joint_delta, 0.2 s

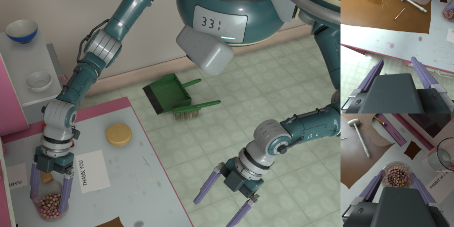R joints 45 22 -27 52 28 -61 11, 529 -277 51, 49 -3 -87, -7 -100 0, 74. L joints 48 39 -62 97 51 -60 26, 438 108 94, 44 -32 -84, -44 -89 11, 80. Torso joints 516. Camera 863 155 869, -64 -23 -73, -36 93 2

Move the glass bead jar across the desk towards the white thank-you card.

R482517502597491434538490 L476488495517454542506500
